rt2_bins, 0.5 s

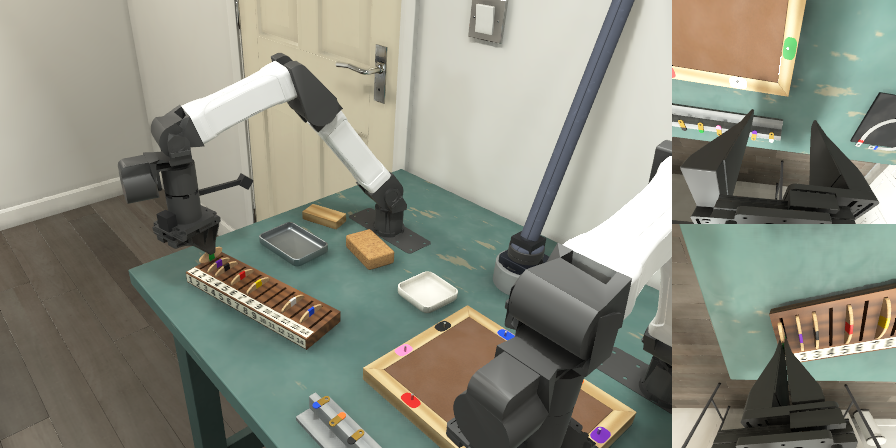R 436 -396 55, -1 0 -100, -22 97 0, 3. L 396 294 109, -2 -3 -100, 5 100 -3, 75. Camera 821 468 649, -54 -67 -51, -78 62 0

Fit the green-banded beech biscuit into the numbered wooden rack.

0 127 129 123 128 128 125 255 128 128 128 128 128 128 0
